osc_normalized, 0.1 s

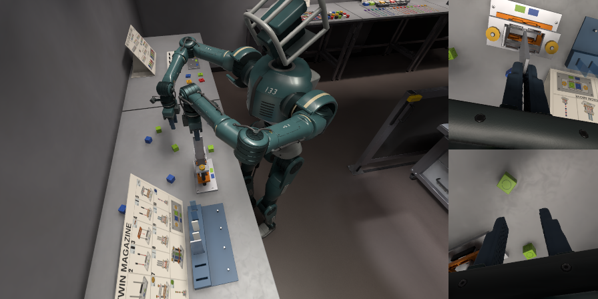R 418 -299 170, -1 0 -100, -57 -82 1, 40. L 398 -38 283, -1 0 -100, 35 94 0, 4. Base. Camera 626 581 919, -34 -58 -74, -86 51 -1

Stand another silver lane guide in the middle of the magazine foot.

[0.000, 0.000, 0.000, 0.000, 0.000, 0.000, 0.28, -0.001, 0.006, -0.013, 0.000, 0.000, 0.000, 0.99, 0.000, 0.000, 0.000]
